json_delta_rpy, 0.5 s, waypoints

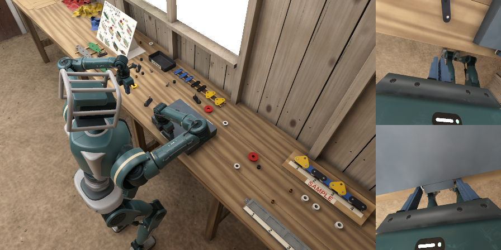R 380 5 57, 11 -1 -99, 1 -100 1, 84. L 350 318 178, 0 1 -100, -1 -100 -1, 3. Base. Camera -172 -774 1274, 43 47 -77, 74 -67 1

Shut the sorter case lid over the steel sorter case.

{"right": {"position": {"x": 0.0, "y": -0.1, "z": 50.9}}, "left": {"grip": 0.44}, "base": {"forward": 0.1, "left": -0.2, "turn_left": 0.0}}
